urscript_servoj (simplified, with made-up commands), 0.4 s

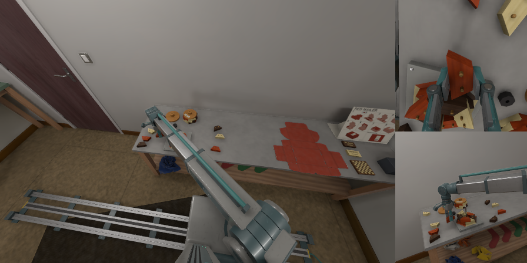R joints -46 82 154 154 0 -82 116, 582 545 75, 0 0 -100, 94 33 0, 32. Torso joints 552. Base. Camera 29 180 899, 60 8 -80, 14 -99 0
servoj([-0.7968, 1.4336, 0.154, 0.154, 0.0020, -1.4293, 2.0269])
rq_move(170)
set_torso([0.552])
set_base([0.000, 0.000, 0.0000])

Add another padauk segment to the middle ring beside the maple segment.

servoj([-0.7071, 1.4846, 0.152, 0.152, -0.0013, -1.4838, 1.0548])
rq_move(254)
set_base([0.000, 0.000, 0.0001])
